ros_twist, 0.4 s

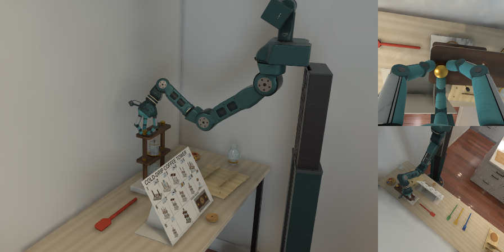R 643 -113 337, 16 -11 -98, -66 -75 -2, 24, tips 0 -21 152, 17 10 152, -18 10 152. Base. Camera 153 1765 1094, 13 -93 -35, -99 -16 3

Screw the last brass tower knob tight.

twist: {linear: {x: 0.000, y: 0.000, z: 0.000}, angular: {x: 0.00, y: 0.00, z: 0.00}}
gripper: {position: 0.038}
thumb: {thumb_x: 0.000, thumb_y: -0.017, thumb_z: 0.001}
index: {index_x: 0.014, index_y: 0.008, index_z: 0.002}
middle: {middle_x: -0.015, middle_y: 0.006, middle_z: 0.001}
cmd_vel: {linear: {x: 0.000, y: 0.000}, angular: {z: 0.000}}
